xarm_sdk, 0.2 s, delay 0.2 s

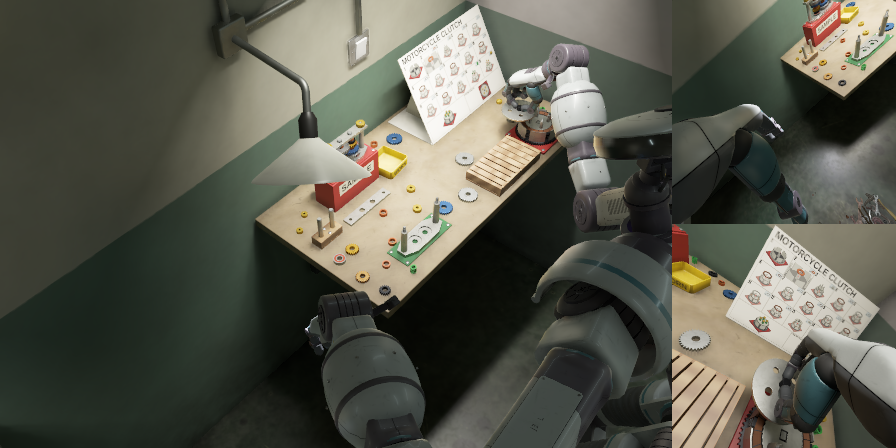R 704 -635 105, 0 -1 -100, 100 -4 0, 2, tips 24 41 133, 27 72 135, 9 55 79. L 443 450 234, -25 4 -97, -95 17 25, 119, tips 22 14 152, 30 -130 154, 6 -130 154. Base. Camera -99 938 1428, 50 -46 -73, -73 -69 -6
right.set_servo_cartesian([704.1, -634.8, 104.7, 179.9, 0.4, 87.5])
right.set_gripper_position(17)
right.move_thumb(23.8, 40.7, 133.0)
right.move_index(27.0, 71.5, 135.3)
right.move_middle(8.8, 55.4, 78.5)
left.set_servo_cartesian([442.7, 449.9, 233.8, 165.5, -0.1, -100.3])
left.set_gripper_position(850)
left.move_thumb(21.5, 13.6, 151.9)
left.move_index(29.9, -129.7, 153.6)
left.move_middle(5.8, -130.2, 154.5)
base.move(0.0, 0.0, 0.0)

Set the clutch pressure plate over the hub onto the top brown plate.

right.set_servo_cartesian([655.3, -679.5, 104.4, 180.3, 0.2, 89.5])
right.set_gripper_position(0)
right.move_thumb(24.4, 47.2, 130.6)
right.move_index(28.0, 64.8, 132.8)
left.set_servo_cartesian([442.7, 449.7, 234.3, 165.5, 0.0, -100.3])
base.move(-0.1, 0.0, 0.0)
